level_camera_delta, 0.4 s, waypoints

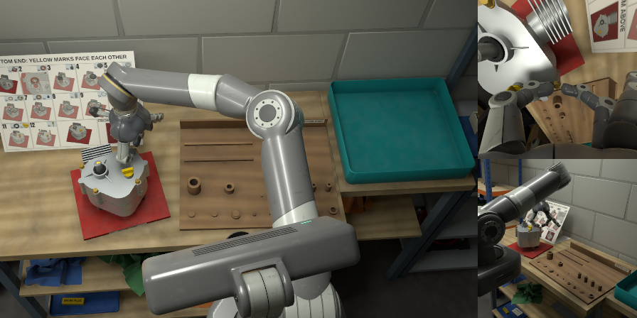R -234 1274 851, 0 100 0, 28 0 96, 12, tips 0 -18 158, 30 123 159, 0 16 160, -30 122 160. Base. Camera 1441, 4 84 54, 100 -4 0

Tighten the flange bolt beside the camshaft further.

R500502500500499500499t500500500i500501499m500500500r500503497 B500500500
